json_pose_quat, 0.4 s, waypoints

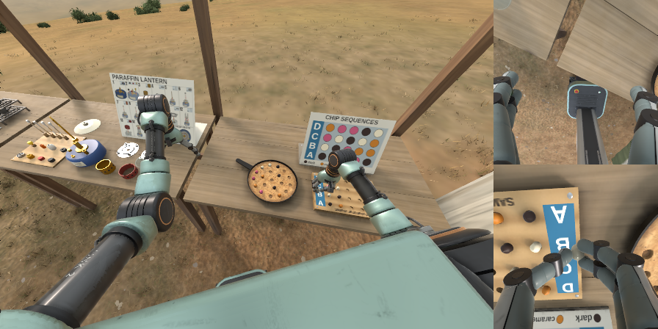R 425 -456 86, 0 0 -100, 41 91 0, 5, tips 0 -12 145, 12 10 146, -12 10 146. L 628 150 267, 0 0 -100, 0 -100 0, 126, tips 0 75 145, 12 -74 147, -12 -74 147. Base. Camera 127 -19 793, 59 -14 -79, -23 -97 0
{"right": {"position": [0.425, -0.456, 0.086], "rotation": [0.001, 0.208, 0.978, 0.000], "gripper": 0.005, "thumb": [0.000, -0.012, 0.145], "index": [0.012, 0.010, 0.146], "middle": [-0.012, 0.010, 0.146]}, "left": {"position": [0.628, 0.150, 0.267], "rotation": [0.000, -1.000, 0.000, 0.001], "gripper": 0.126, "thumb": [0.000, 0.075, 0.145], "index": [0.012, -0.074, 0.147], "middle": [-0.012, -0.074, 0.147]}, "base": [0.000, 0.000, 0.000]}

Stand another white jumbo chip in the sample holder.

{"right": {"position": [0.342, -0.565, 0.080], "rotation": [0.001, 0.208, 0.978, 0.001], "gripper": 0.000, "thumb": [0.000, -0.004, 0.141], "index": [0.012, 0.002, 0.144], "middle": [-0.012, 0.003, 0.144]}, "base": [0.000, 0.000, 0.001]}
